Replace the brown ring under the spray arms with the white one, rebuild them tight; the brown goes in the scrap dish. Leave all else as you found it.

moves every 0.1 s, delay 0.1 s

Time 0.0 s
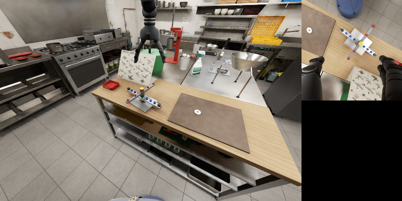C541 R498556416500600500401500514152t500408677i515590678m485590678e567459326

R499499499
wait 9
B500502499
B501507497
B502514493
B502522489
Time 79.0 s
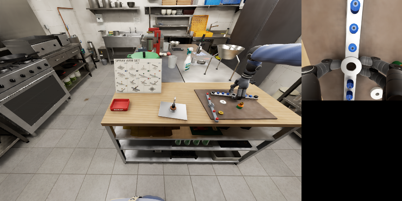C541 R676636418500600500479500402043t500464661i515529659m485529659e658521312

R499498499t500506498i500495498m500495498
Rt500500499i500499500m500499500
Rt500499501i500501500m500501500
R499497499t500498505i500503500m500503500
R499490499t500497506i500503500m500503500
R498480499t500498505
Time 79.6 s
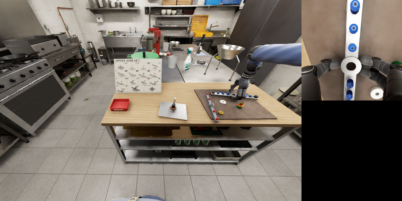C541 R676635418500600500479500402048t500461664i515531659m485531659e659521312

R497467499t500500501i500504504m500504504
R494459498t500502496i500504504m500504504
R486458495
R476466492i500502502
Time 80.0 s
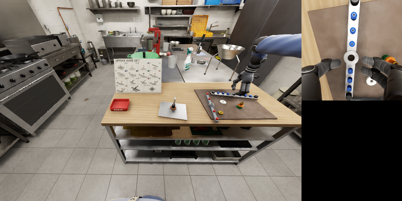C541 R675621418500600501479501402052t500461665i515535663m485536663e658515310

R464477489i500501501m500501501e499486494
R452485486t500500499
R446490484
R445493484
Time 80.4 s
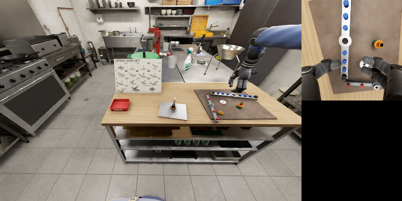C541 R658613413501600501479501402053t500462663i515537664m485537664e659508305

R446494484e499496499
R445494484e497495501
R445493485e496496503
R444493484e495497505
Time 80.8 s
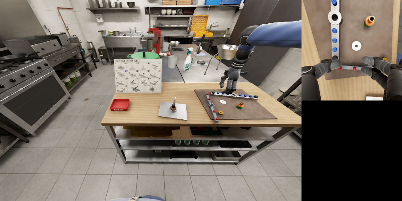C541 R635611407501600501479501402053t500462662i515537664m485537664e660505302

R445493484e493495506
R445494484e486485507
R444494484e484483508
R444493484e486489510
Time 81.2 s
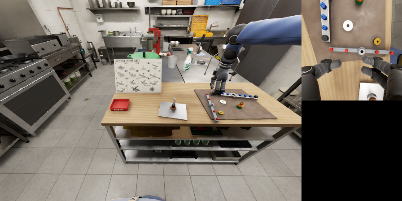C541 R614609402501600501479501402053t500462662i515537664m485537664e656500303

R444493485e487494512
R445494484
R446494484
R445493484
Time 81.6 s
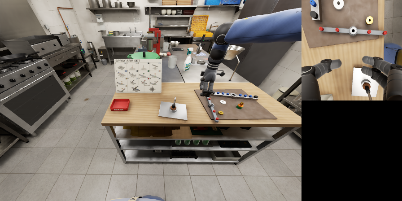C541 R588606395501600501479501402053t500462662i515537664m485537664e650495307

R444493484e479493517
R445494485e477492517
R445494485
R446493484e472487515
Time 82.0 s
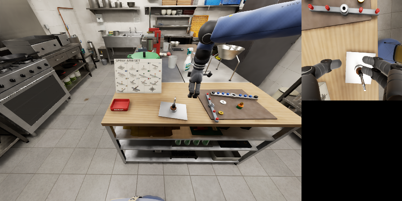C541 R568604389501600501479501402053t500462662i515537664m485537664e642491314

R450494485e468478511
R454494487e472484511
R467495490
R479497493
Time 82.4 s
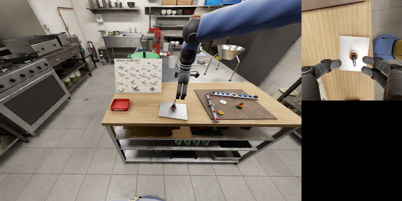C541 R545602383500600501479501402053t500462662i515537664m485537664e629484320

R489498496
hold
hold
hold
hold
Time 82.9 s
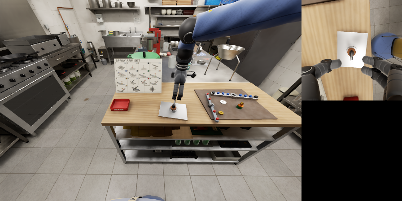C541 R541601382500600500479500402053t500462662i515537664m485537664e626483321

hold
R499500500
hold
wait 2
R499505499500500499500t500509496i500492496m500491496
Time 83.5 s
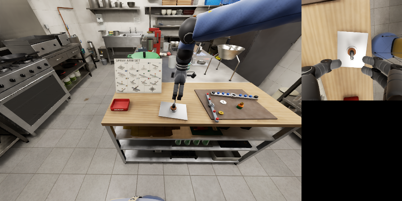C541 R541602382499600500479500402053t500462662i515537664m485537664e626484322

R499514499t500502500i500499500m500499500
R499524499t500504498i500497499m500497499
R499531499t500503498i500496498m500496498e502518511
R499535499t500498501i500501500m500501500e501520512
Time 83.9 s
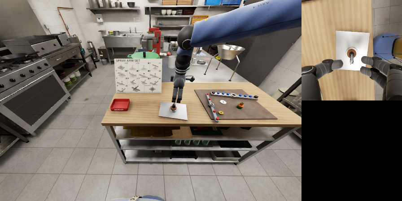C541 R541610382500600500479500402044t500466660i515533662m485533662e626487324

R499536499t500502499i500498498m500498498e501522513
R499532499t500503499i500494499m500494499e502521512
R499525499t500506497i500496498m500496498e502517509
R499517498t500508496i500494497m500494497
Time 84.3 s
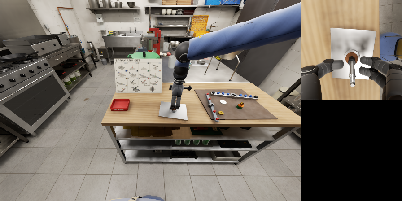C541 R541625382500600500479500402037t500469659i515528660m485529660e626495329

R499510498t500499500i500499500m500499500
R499504499t500502499i500496499m500496499
Rt500499502i500500501m500500501
Rt500503500i500498500m500498500
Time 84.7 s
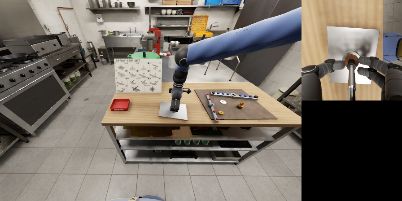C541 R541629382500600500479500402030t500473657i515525659m485525659e626498331

Rt500499501i500501501m500501501
Rt500503501i500497501m500497501
Rt500504501i500496501m500496501
Rt500505500i500495500m500495500
Rt500504500i500495500m500495500
Rt500503500i500495500m500495500
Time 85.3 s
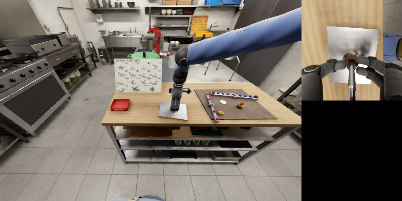C541 R541629382500600500479500402023t500476659i515522660m485522660e626498331

Rt500503500i500495500m500495500
Rt500498500i500495500m500495500
Ri500495500m500495500
Ri500495500m500499500
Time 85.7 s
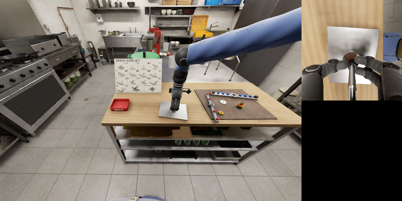C541 R541629382500600500479500402014t500479659i515515660m485516660e626498331

Ri500495500m500501500
Ri500498500
Rt500504499i500499499m500497499
Rt500506498i500499498m500495498
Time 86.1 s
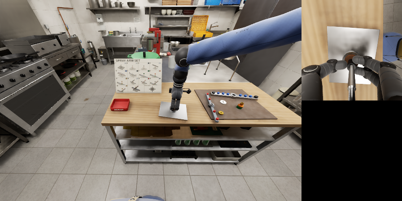C541 R541629382500600500479500402014t500477659i515511660m485515661e626498331

Rt500504499i500499499m500496499
Rt500503499
R499497499t500504499i500498499m500495498
R499490499t500504498
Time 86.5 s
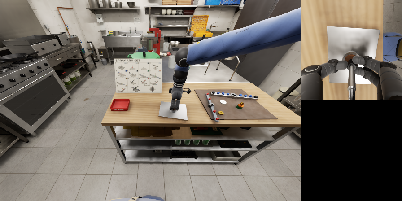C541 R541629382500600500479500402011t500479659i515511660m485514661e626498331

R498482500t500505498i500496498m500493497
R498473499
R499466499t500505498e501483489
R499463500t500506497i500496498e500480488
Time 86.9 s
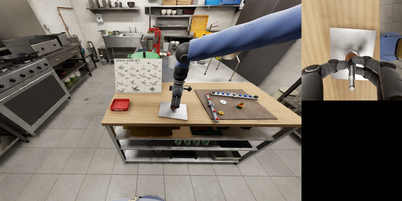C541 R541623382500600500479500402010t500480659i515510660m485514661e626495329

R498463500m500493496e499481489
R499464500m500492496e499483489
R500464500e500484488
R504469499e503487488
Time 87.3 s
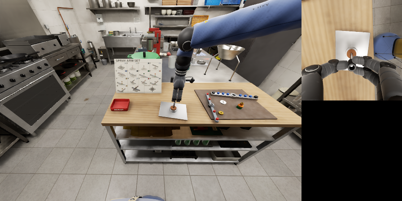C541 R541607382500600501479501402009t500480658i515510659m485514661e626486324

R510476497
R521489495
R531499494
R542505493e531509480
